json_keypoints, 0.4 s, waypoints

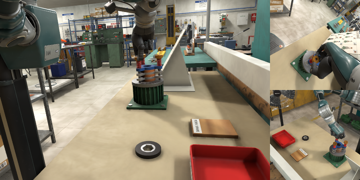R 460 -89 167, -1 -1 -100, -16 99 -1, 10, tips 17 29 106, 18 64 108, 7 45 63, -10 41 57, -21 40 52. Base. Camera 484 -772 264, -6 96 -28, 100 5 -7
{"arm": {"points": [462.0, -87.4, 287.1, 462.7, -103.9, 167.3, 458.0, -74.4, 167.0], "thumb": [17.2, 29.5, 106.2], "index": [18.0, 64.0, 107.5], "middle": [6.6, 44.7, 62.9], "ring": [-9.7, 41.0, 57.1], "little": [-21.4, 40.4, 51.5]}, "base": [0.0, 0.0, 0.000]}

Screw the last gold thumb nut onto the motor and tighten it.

{"arm": {"points": [462.9, -92.4, 287.2, 456.7, -101.5, 167.2, 467.5, -84.7, 167.1], "thumb": [19.5, 46.0, 97.7], "index": [21.6, 46.0, 98.5], "middle": [6.6, 44.8, 63.0], "ring": [-10.3, 42.9, 55.7], "little": [-21.2, 40.8, 51.1]}, "base": [0.3, 0.0, 0.000]}
